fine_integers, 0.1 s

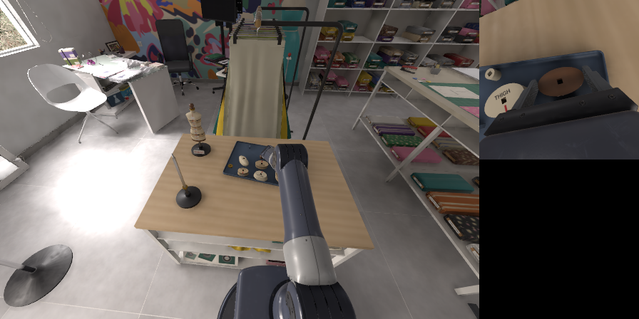R 669 -86 774, 0 -70 -71, -100 0 0, 90. Base. Head 6 45. Camera 23 162 1534, 70 7 -71, 10 -100 0
66879,-8583,77374,17694,-17607,7232,8966,0,0,0,984,7936

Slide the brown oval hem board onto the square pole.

66544,-8287,80590,17694,-17623,7212,8014,2,4,1,980,7936
